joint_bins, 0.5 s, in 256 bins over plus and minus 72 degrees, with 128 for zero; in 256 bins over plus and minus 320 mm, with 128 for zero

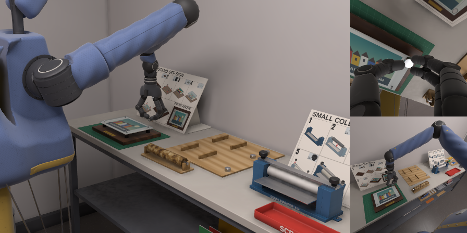R joints 114 8 -120 99 -61 20 -111, 731 88 87, -1 -1 -100, 36 -93 0, 12, tips 0 -20 158, 15 15 161, -15 15 160. Torso joints 694. Camera -678 -1639 766, 64 71 -29, 74 -67 1

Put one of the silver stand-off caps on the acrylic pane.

131 105 125 110 135 140 75 0 128 128 128 128 128 128 128 128 128 128
